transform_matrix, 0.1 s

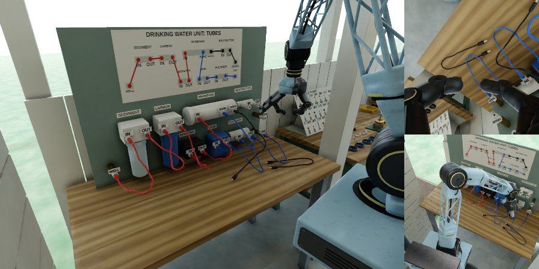R 518 -309 302, 4 -10 -99, 85 53 -2, 26, tips 0 -26 158, 30 125 156, 0 24 160, -30 125 157. Base. Camera 8 627 636, 71 -58 -39, -64 -76 -3
matrix: -0.533 0.845 0.041 0.518 0.840 0.534 -0.098 -0.309 -0.105 -0.017 -0.994 0.302; gripper: 0.026; thumb: 0.000 -0.026 0.158; index: 0.030 0.125 0.156; middle: 0.000 0.024 0.160; ring: -0.030 0.125 0.157
base: 0.000 0.000 0.000

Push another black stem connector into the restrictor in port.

matrix: -0.440 0.897 -0.030 0.470 0.891 0.433 -0.133 -0.313 -0.107 -0.085 -0.991 0.302; index: 0.030 0.125 0.157
